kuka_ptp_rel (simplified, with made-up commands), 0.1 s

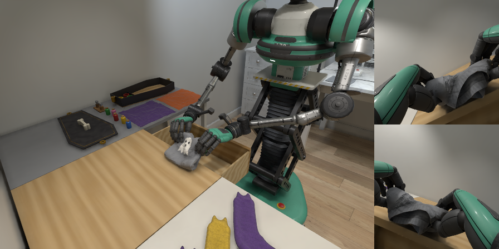R joints 1 31 -22 86 11 15 35, 537 -182 815, 66 46 -60, 67 0 74, 4, tips 16 36 124, 22 55 126, 3 55 126, -12 52 121, -28 50 109. L joints 34 13 -77 76 117 53 -64, 538 -75 817, 72 -25 -65, -67 1 -74, 4, tips 16 -40 122, 20 -59 125, 3 -59 124, -12 -54 121, -28 -55 109. Torso joints 305. Base. Camera 1038 396 1330, -59 -63 -50, -71 70 -5

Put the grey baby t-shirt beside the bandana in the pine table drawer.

R: PTP_REL {A1 -0.06, A2 0.25, A3 0.07, A4 0.67, A5 0.12, A6 -0.79, A7 0.14}
R: GRIP(0.0)
L: PTP_REL {A1 0.05, A2 0.20, A3 0.29, A4 0.63, A5 0.62, A6 -0.12, A7 -0.72}
L: GRIP(0.0)
